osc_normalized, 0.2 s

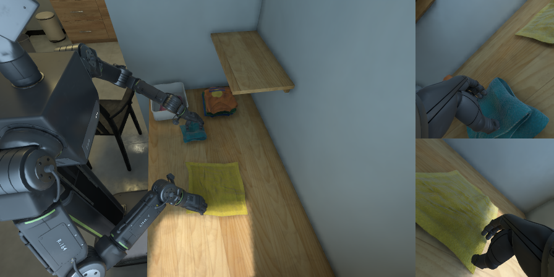R 417 -156 38, 0 0 -100, 99 -12 0, 40, tips 13 13 105, 18 66 105, 3 65 105, -10 66 102, -23 68 92. L 452 259 44, 0 0 -100, -100 -4 0, 52, tips 13 -7 105, 18 -71 105, 3 -72 105, -10 -73 102, -23 -74 92. Base. Camera 417 -461 864, 9 62 -78, 99 -13 2

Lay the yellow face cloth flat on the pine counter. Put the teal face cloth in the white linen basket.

[0.000, 0.000, 0.000, 0.000, 0.000, 0.000, 0.00, 0.000, 0.000, 0.000, 0.000, 0.000, 0.000, 0.000, 0.000, 0.000, 0.000, 0.000, 0.000, 0.000, 0.000, 0.000, -0.002, -0.016, -0.065, 0.000, 0.000, 0.000, -0.30, 0.000, 0.000, 0.000, 0.000, 0.000, 0.000, 0.000, 0.000, 0.000, 0.000, 0.000, 0.000, 0.000, 0.000, 0.000, 0.000, 0.000, 0.000]
